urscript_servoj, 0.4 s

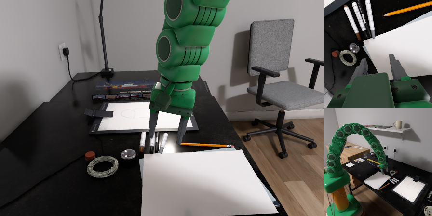R joints 47 11 -4 28 23 9 38, 480 -395 101, 17 -6 -98, -97 17 -18, 58. Camera 502 101 406, -3 -90 -43, -100 4 -2
servoj([0.8188, 0.1833, -0.0683, 0.4926, 0.4000, 0.1601, 0.6641])
rq_move(98)

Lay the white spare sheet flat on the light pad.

servoj([0.8728, 0.2114, -0.0877, 0.4903, 0.5041, 0.1264, 0.8402])
rq_move(106)
